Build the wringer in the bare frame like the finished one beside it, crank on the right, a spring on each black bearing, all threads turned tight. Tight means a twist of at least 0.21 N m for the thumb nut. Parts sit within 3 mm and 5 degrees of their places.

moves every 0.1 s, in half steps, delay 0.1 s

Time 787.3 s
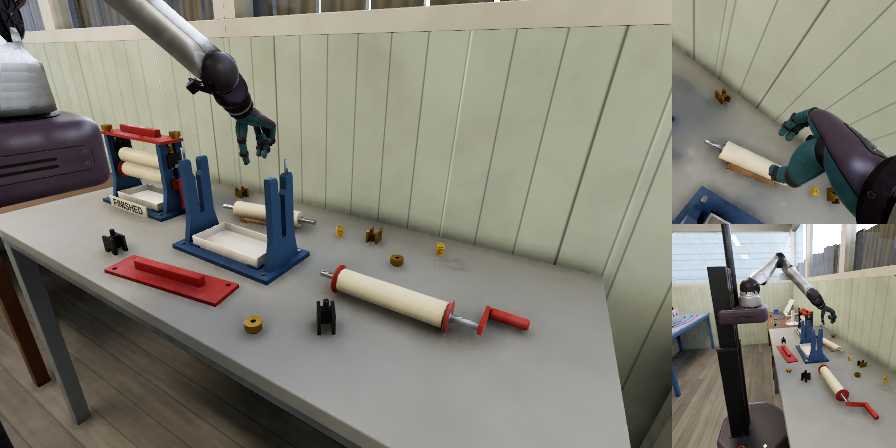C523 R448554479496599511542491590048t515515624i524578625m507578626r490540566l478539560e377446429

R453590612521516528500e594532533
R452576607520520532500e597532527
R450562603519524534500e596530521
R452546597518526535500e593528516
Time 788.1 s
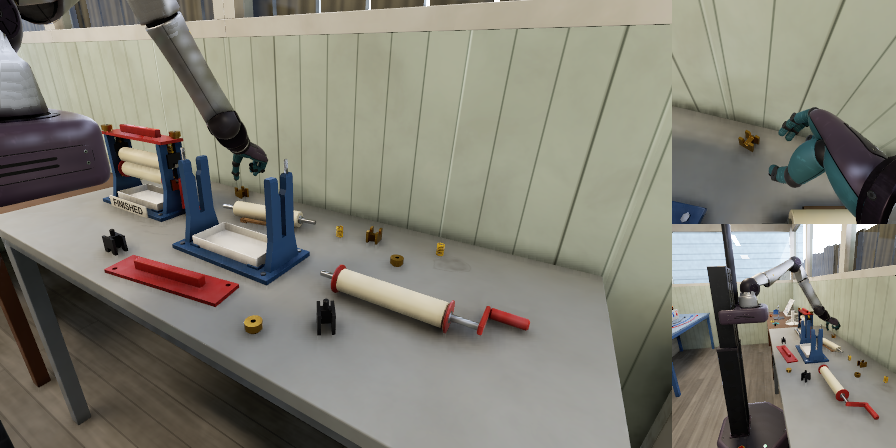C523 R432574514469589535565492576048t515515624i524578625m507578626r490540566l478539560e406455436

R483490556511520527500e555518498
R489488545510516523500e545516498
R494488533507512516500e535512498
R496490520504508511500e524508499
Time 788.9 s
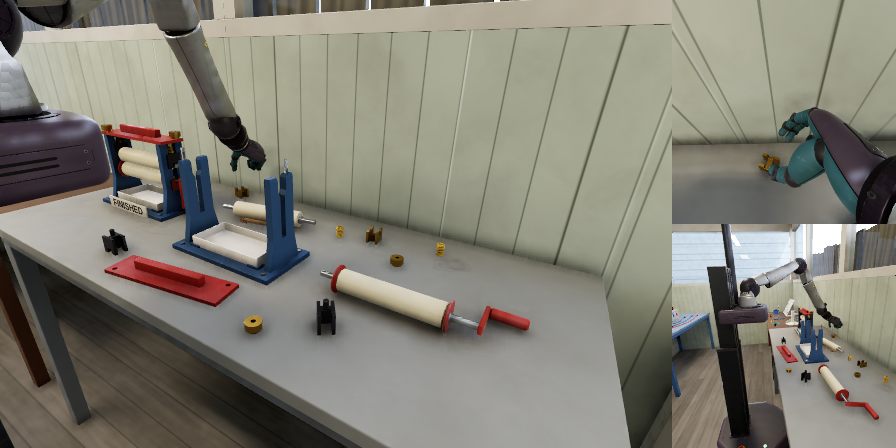C523 R429572525460579546575500566048t515515624i524578625m507578626r490540566l478539560e418458436

hold
hold
R500516497
R500536497
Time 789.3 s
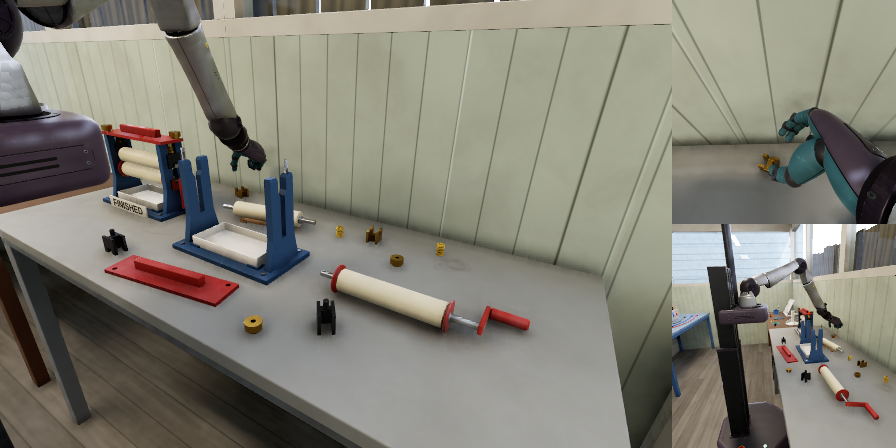C523 R429572526459579546575500566048t515515624i524578625m507578626r490540566l478539560e419458436

R500550497
R500552497
R500544497
R500532497
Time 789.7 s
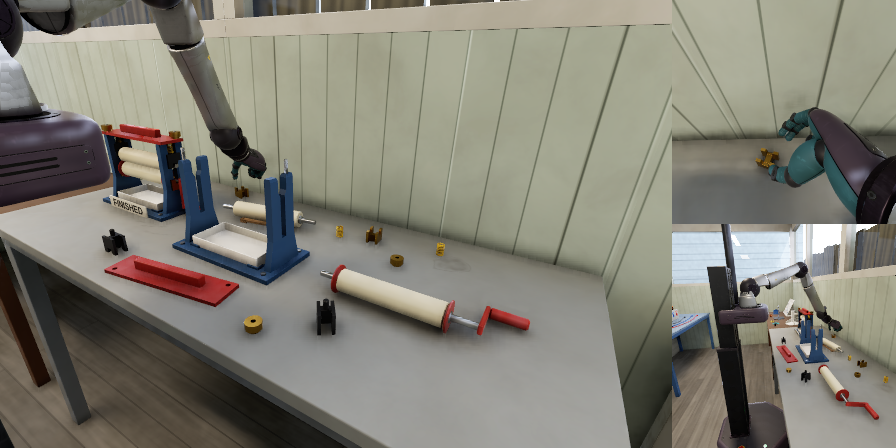C523 R429579526459579546575500566048t515515624i524578625m507578626r490540566l478539560e419464437

R500522497
R501514498
hold
R503504497
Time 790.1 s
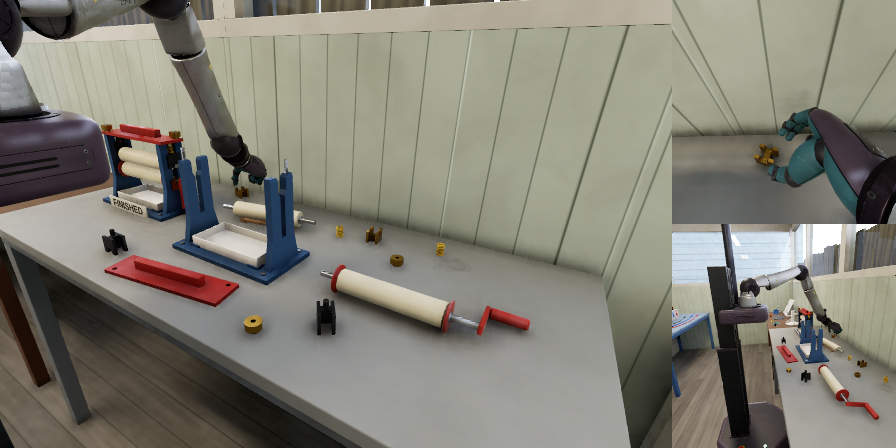C523 R429583526459579546575500566048t515515624i524578625m507578626r490540566l478539560e419468439

R501502496
hold
hold
hold
R493512505
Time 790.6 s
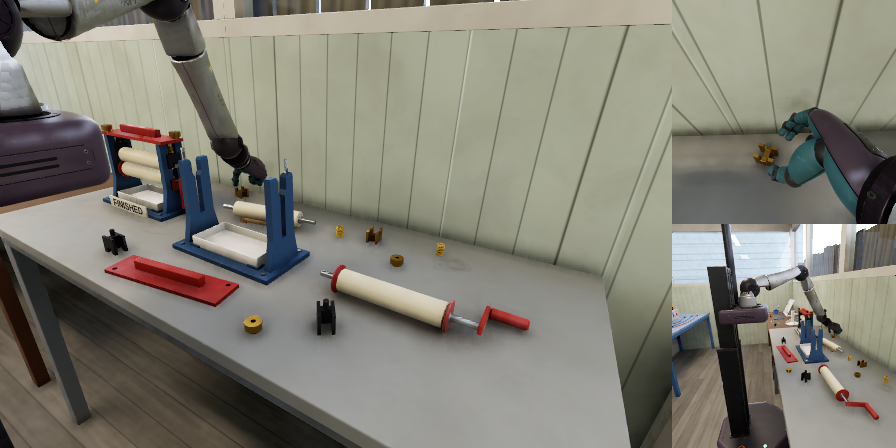C523 R429584526459579546575500566048t515515624i524578625m507578626r490540566l478539560e419469439

R489526514t500504500i500496500m500497500
R481540521t501508499i500497500m500496499r500500499l501500499
R480542525t500503500i500497500m500497500r500501500l501500500
R478542524t500508499i500497500m500496499r500500499l500500499
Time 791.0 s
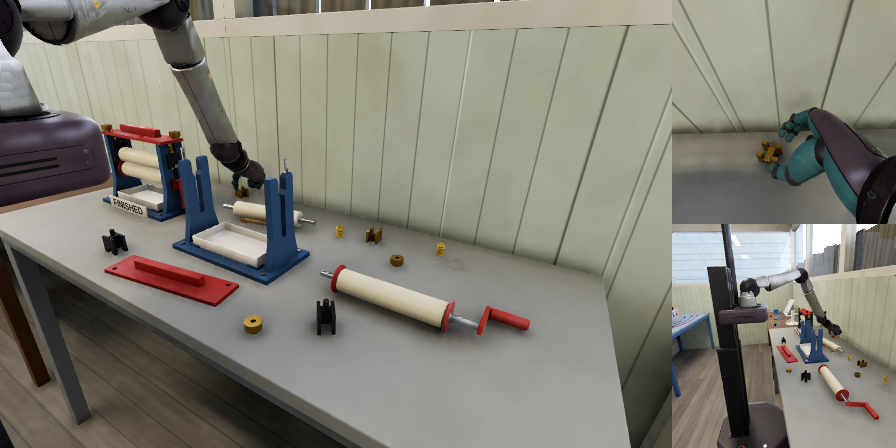C523 R427588528459579546575500566040t515520624i524576625m507575625r490540566l479539559e418473440

R481536521t500498500i500499500m500500501r500500501l500500501
R487524513m500501500
R493512505
R497504500
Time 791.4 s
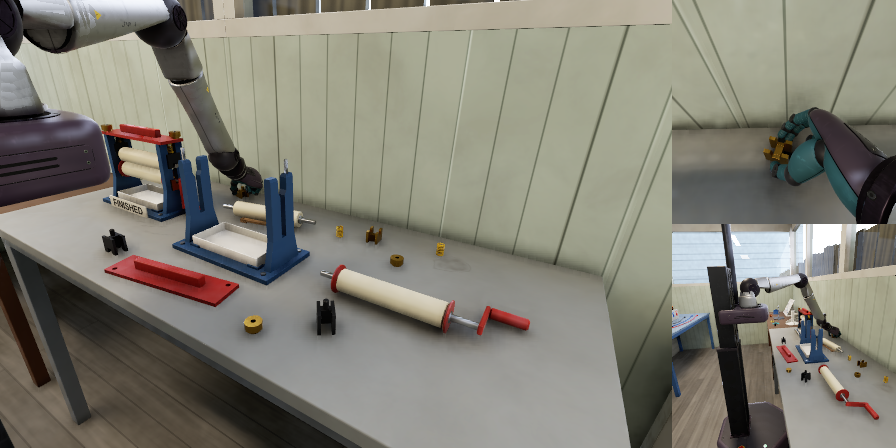C523 R424594531459579546575500566040t515520624i524574625m507575625r490540566l479539560e415480442

hold
hold
Rt500504500i500496500m500495500
hold
Rt500504500i500496500m500495500
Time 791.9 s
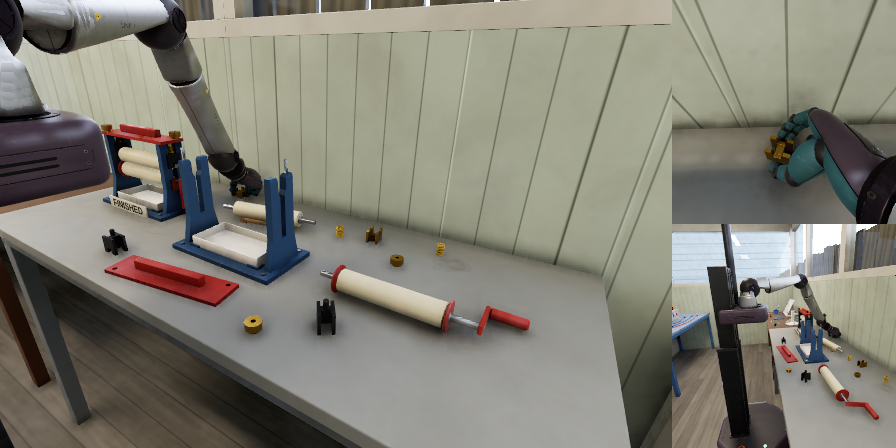C523 R424594532459579546575500566039t515520624i524573625m507574625r490540566l479539560e415481442

Rt500503500i500496500m500495500
Rt500503500i500496500m500495500
Rt500503500i500496500m500495500
Rt500499500i500496500m499500500
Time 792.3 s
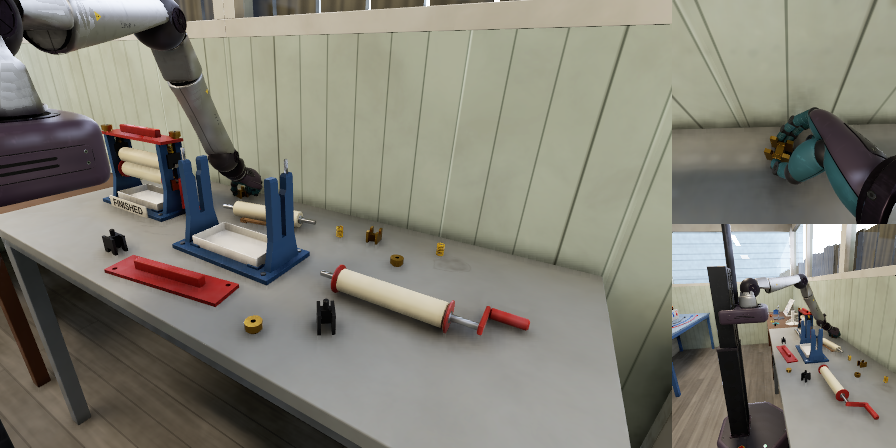C523 R424594532459579546575500566029t515524624i524568625m507567625r490540566l479539560e415481442

Ri500498500m500501500
Rt500509498i499497499m500495498r500500499l500500499
Rt501520495i499493498m500490497r500500497l501500497
Rt502527492i499489496m499488495
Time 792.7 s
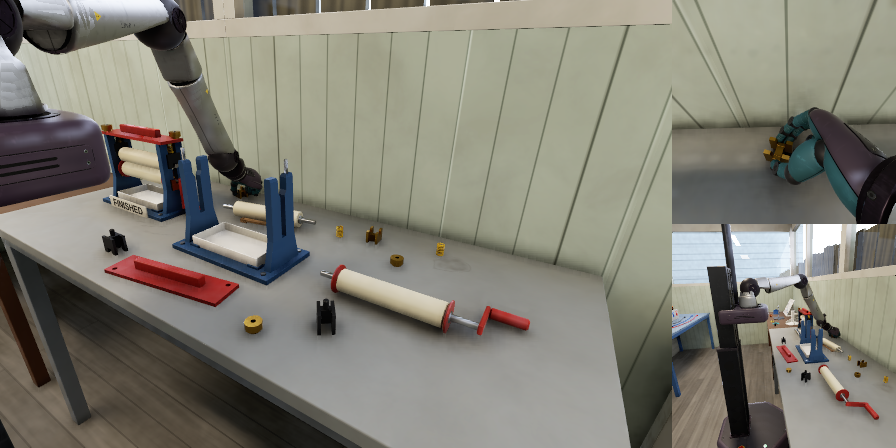C523 R424594532459579546575500566027t515524624i524566625m506566625r490540566l479539560e415481442

Rt502525492r500500497l501500497
Ri498488496m499487495r500500497l501500497
Ri498489497r500500497
Rr500500497l500500498
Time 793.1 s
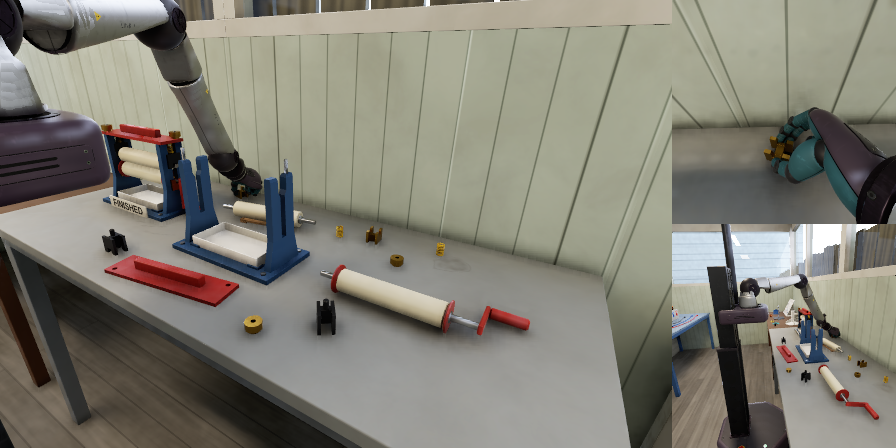C523 R424594532459579546575500566024t515526624i524565625m506565625r490540562l479539556e415481442

Rr500500497l500500498
hold
Rr500501498l500501498
Re515502497
Re528502494
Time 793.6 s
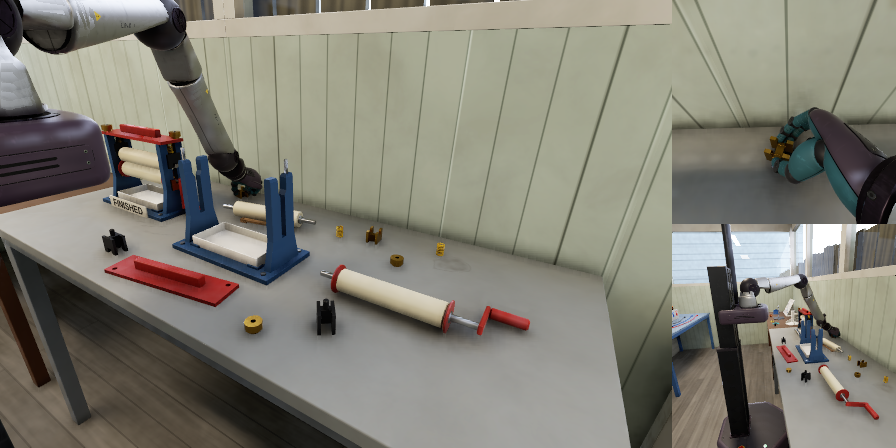C523 R424594532459579546575500566024t515526624i523565625m506565625r491540558l479539553e415481442

Rr499501499l500501499e543504491
R500488497e538496492
R500466497500502500500e529474490
R496438489500506500500r500501499l500501499e499440492
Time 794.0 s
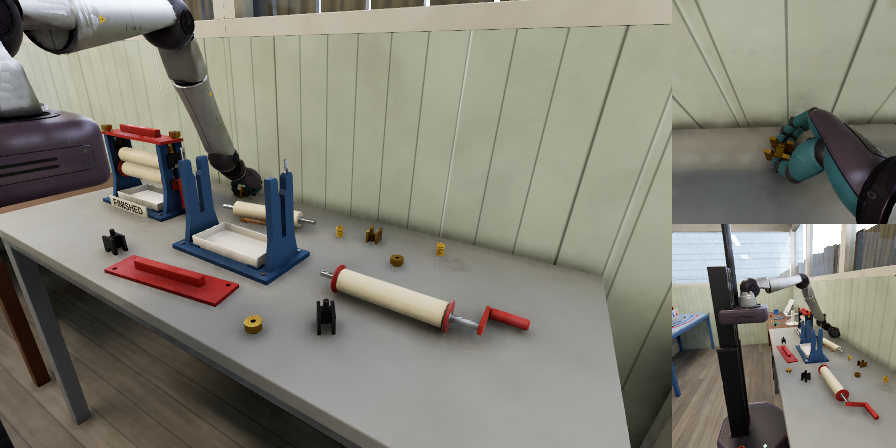C523 R424594532459579546575500566024t515526624i523565625m506565625r490541557l479541551e420481441

R489412473500514500500e462408493
R480402448500524500500e421386490
R472400426500534500500e386382485
R469402411500544500500
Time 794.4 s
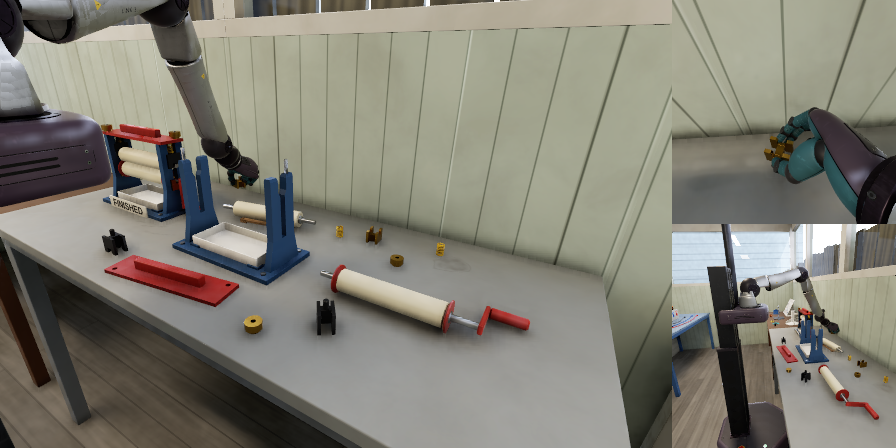C523 R422583528462579548579500561024t515527624i523565625m506565625r490542556l478542551e416469439

R471402399500548500500
R476404393500550500500
R481406390501552498500
R484408387501552498500
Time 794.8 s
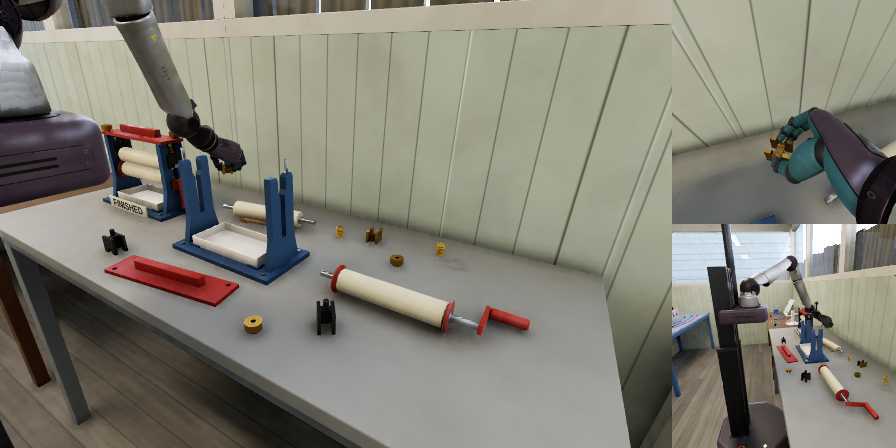C523 R417568514475579556591500541024t515527624i523565625m506565625r490542556l478542551e395450434

R487410386501552498500
R489410383502552501500
R493412381502550501500
R494416380500550500500
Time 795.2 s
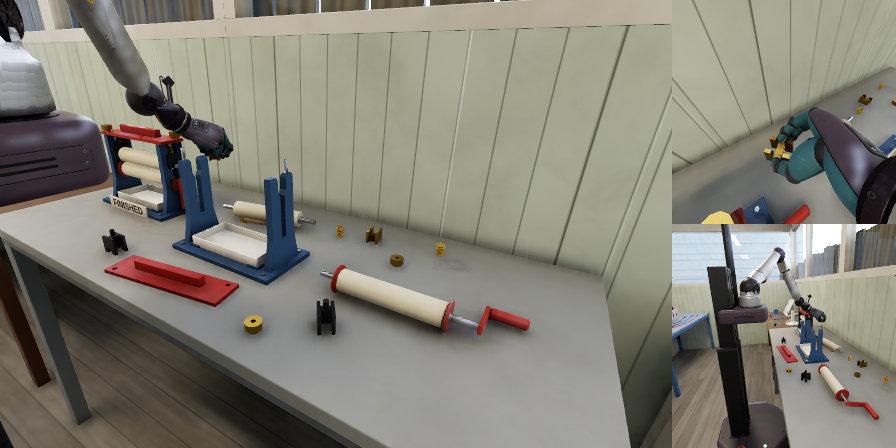C523 R415554497492579561599500514024t515527624i523565625m506565625r490542556l478542551e378437423

R497422377499550502500
R499426378497552500500
R503434376499552502500
R505442376500552500500
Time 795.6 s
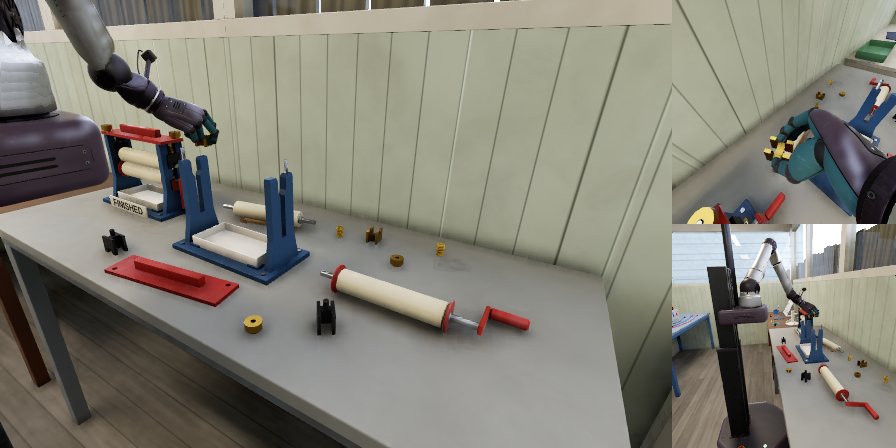C523 R415541478508578562599500486024t515527624i523565625m506565625r490542556l478542551e375424409

R509450374500552500500
R512468381498548499500
R511500401498538499500
R509530428500528500500
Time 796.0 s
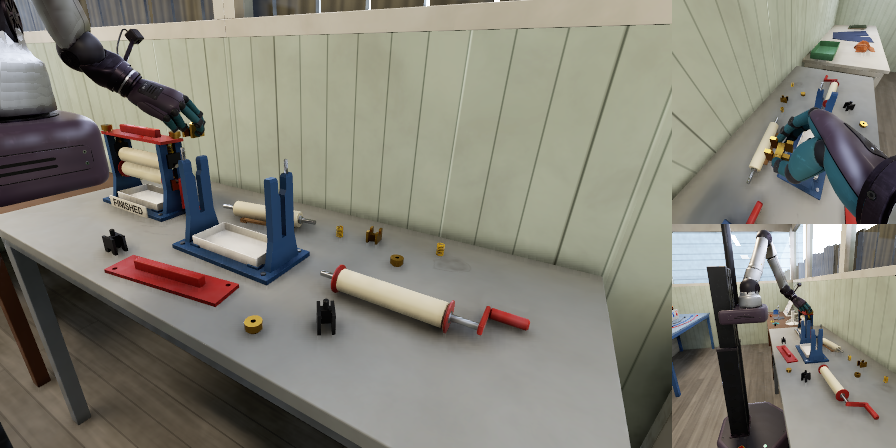C523 R417533459525578557591500460024t515527624i523565625m506565625r490542556l478542551e378416399

R508544458
R504542480500508500500
R502532491
R501522496
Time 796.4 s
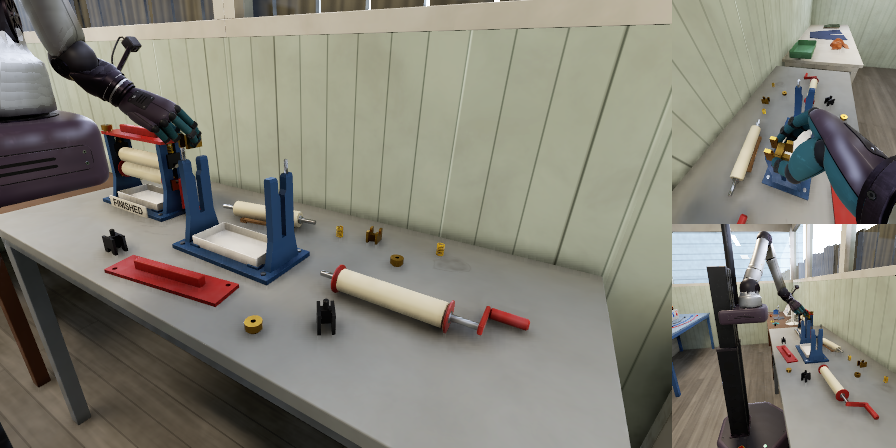C523 R418538450532578553586500449024t515527624i523565625m506565625r490542556l478542551e376418402

hold
R503506497
hold
hold
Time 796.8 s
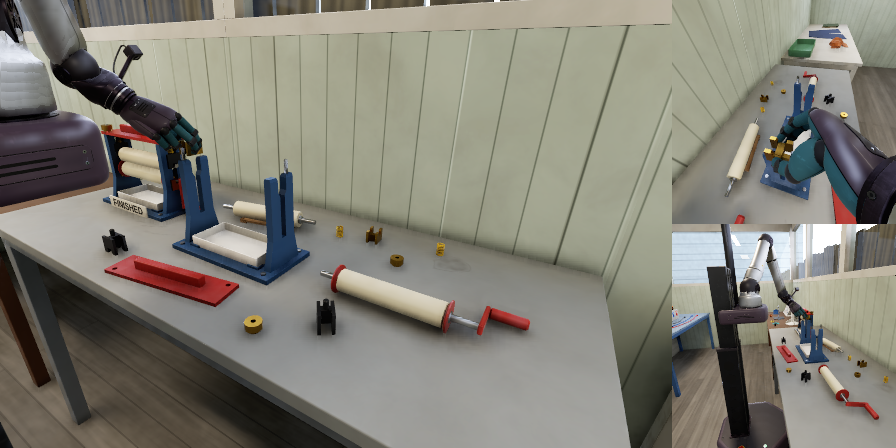C523 R418541450532579553586500449024t515527624i523565625m506565625r490542556l478542551e375420404

hold
R500508497500502497500
R501518496
R500530497
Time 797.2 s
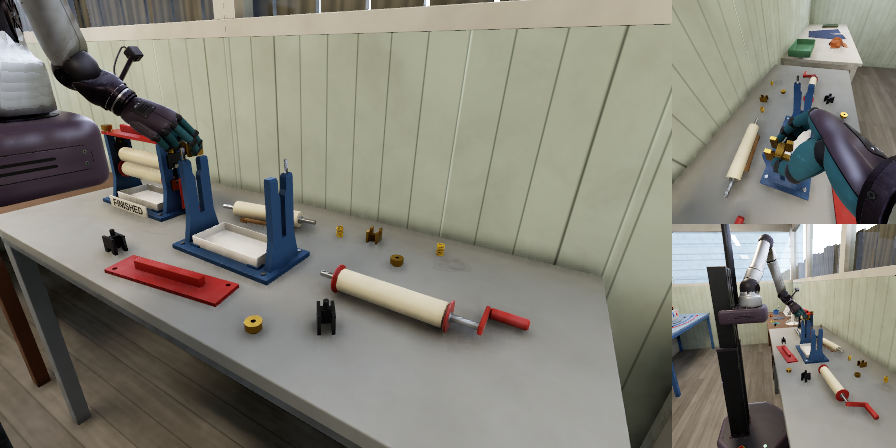C523 R419542450532578553586499448024t515527624i523565625m506565625r490542556l478542551e374421405

R501536498e476532527
R501542498
R503546497
R501550496
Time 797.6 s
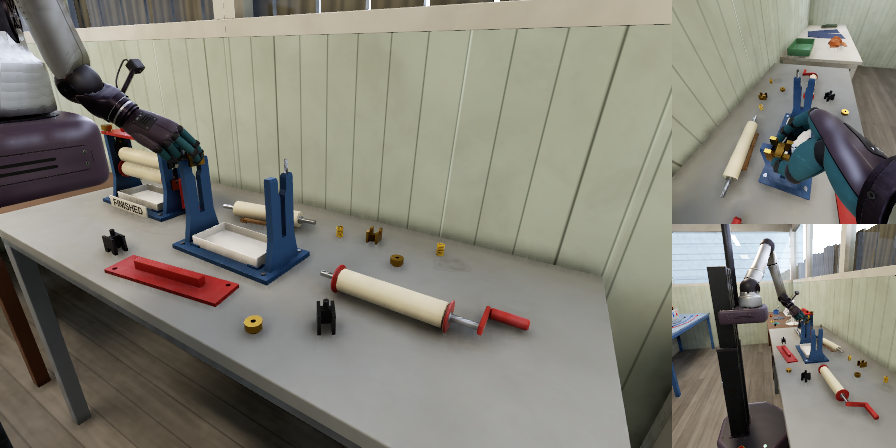C523 R419548450533578553585499448024t515527624i523565625m506565625r490542556l478542551e371425409

R501554496
R500560497
R501566498
R503572497
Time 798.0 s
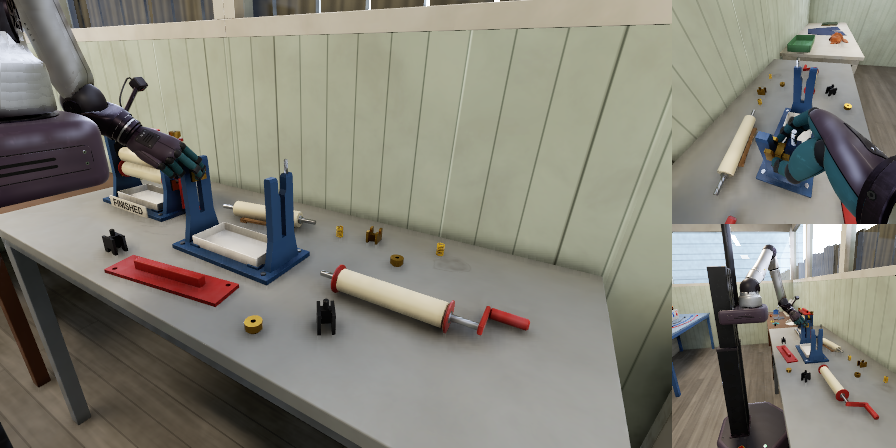C523 R419557450533578553585499448024t515527624i523565625m506565625r490542556l478542551e367433415

R501576496e467576540
R501572496
R500566497
R501554496
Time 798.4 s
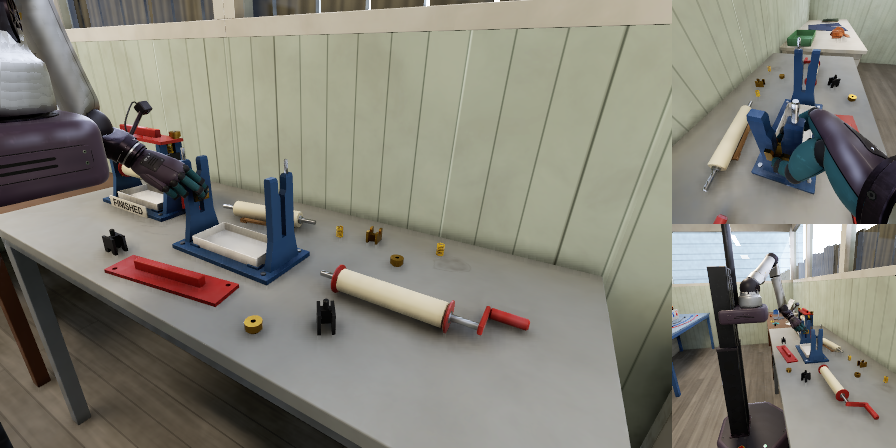C523 R419569450533578553585499448024t515527624i523565625m506565625r490542556l478542551e363444422

R500542497
R501526496
Rt501523493i499488496r500501499
hold
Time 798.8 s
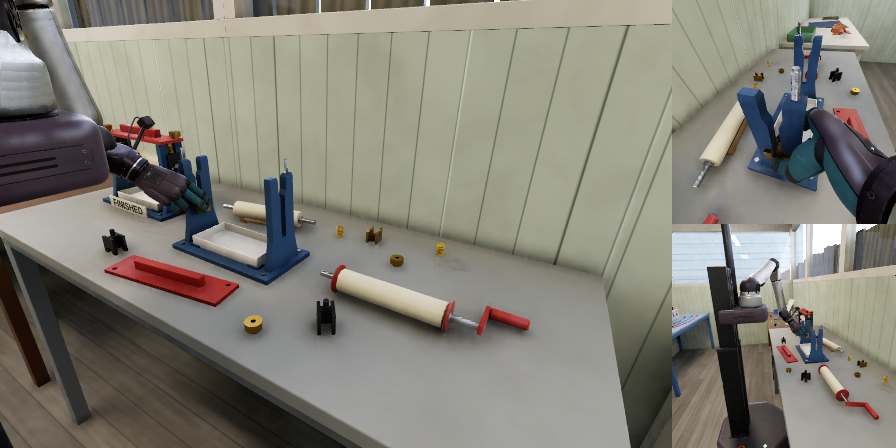C523 R419576450533578553585499448024t515527624i523565625m506565625r490542556l478542551e360452425

hold
R501500498t501518495i499491497m500490496
Rt500506499i500497500m500497499
R501498498t500499500i500501500m500501500
Rt500497500i500503500m500503500
Rt500496500i500505500m500505500
Rt500491500i500510500m500511500r500498504l501498502
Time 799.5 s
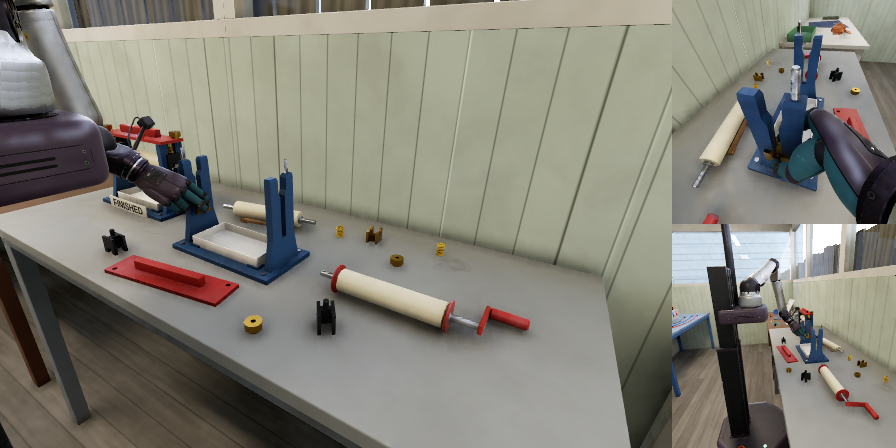C523 R419576450533578553585499448028t515524624i524567625m506567625r490543556l478542550e360452425

R500498497t500494500i500508500m500508500r500499503l501498505
Rr500498507l500499504
Rr500499504l499501504
R493484487l500499504
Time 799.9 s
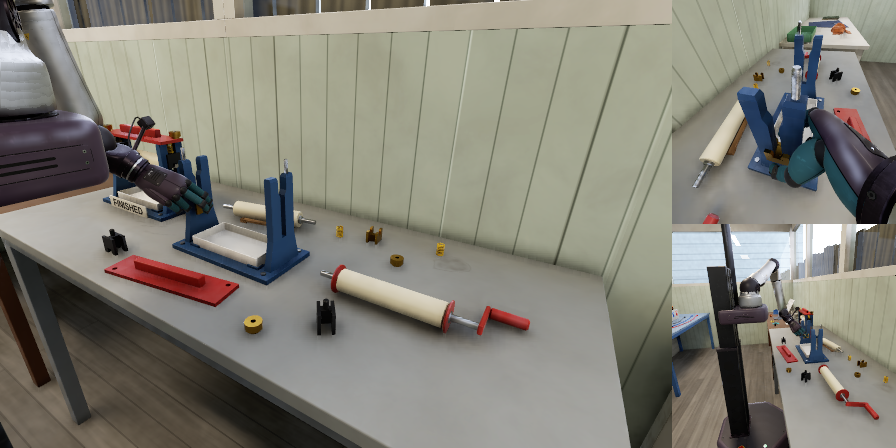C523 R419576450533578553585499448044t515517624i524576625m506576625r490541560l479540554e361452425

R486464473r500500502l501499504
R477444461
R472432452t500499500i500502500m500502500r500500502
R473420447r500500502e504418441
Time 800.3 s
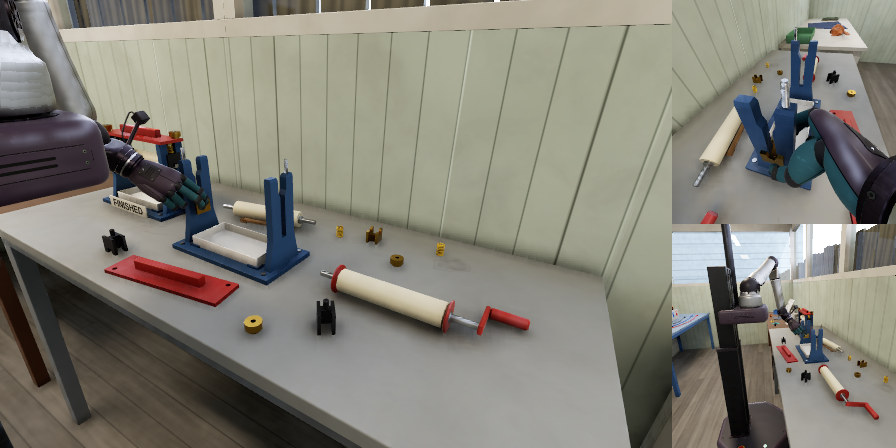C523 R417571447533578553585499448045t515517624i524576625m506577625r490540564l479539559e360448423

R477408443496500502500e517404429
R486394437492498504500t500499500
R498382436489498504500
R533390450487496507500
